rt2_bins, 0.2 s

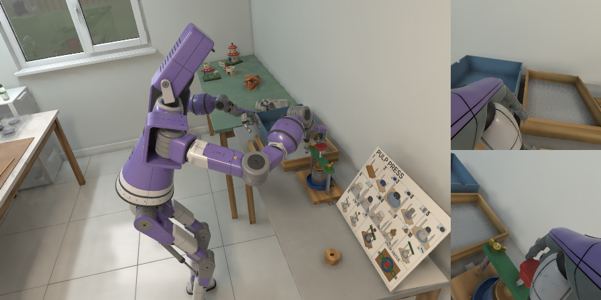R 625 -101 223, 0 1 -100, 90 43 0, 48, tips 15 6 125, 19 95 125, 6 44 74, -10 41 66. L 454 285 142, 22 -60 -77, -94 -34 0, 27, tips 15 -18 124, 15 -76 126, 6 -43 74, -10 -40 66. Base. Camera 158 -1216 998, 7 84 -54, 98 -16 -12

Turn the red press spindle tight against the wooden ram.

0 133 114 127 127 128 136 128 128 128 128 128 128 128 128 128 128 128 128 128 128 128 128 128 128 128 185 128 128 128 128 128 128 128 128 128 128 128 128 128 128 128
